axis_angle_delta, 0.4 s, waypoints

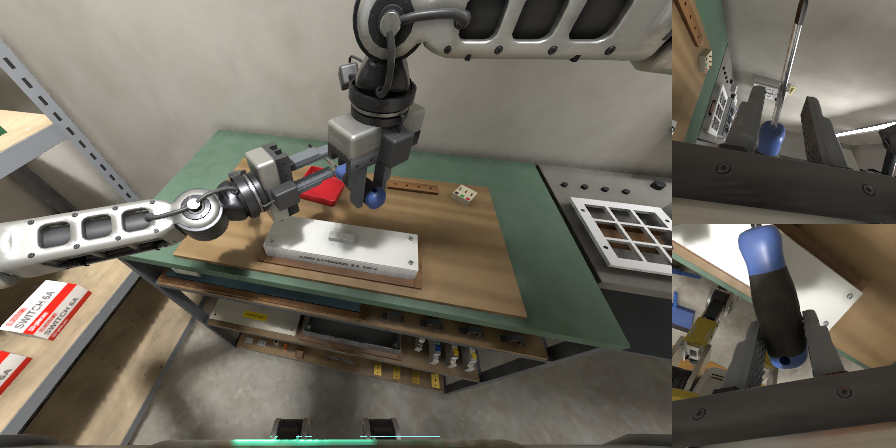R 389 -49 197, 0 0 -100, 58 -82 0, 33. L 465 17 195, 58 -81 0, 4 3 100, 33. Base. Head 0 50. Camera 117 0 451, 64 0 -77, 0 -100 0

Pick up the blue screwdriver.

right position: 0.0 0.0 0.0; rotation: 0.83 -0.37 -0.42 0.1; gripper: 2.3
left position: 1.6 -2.2 -0.3; rotation: 0.61 0.62 0.49 0.1
base: 0.0 0.0 0.0
head: 0.0 -0.1
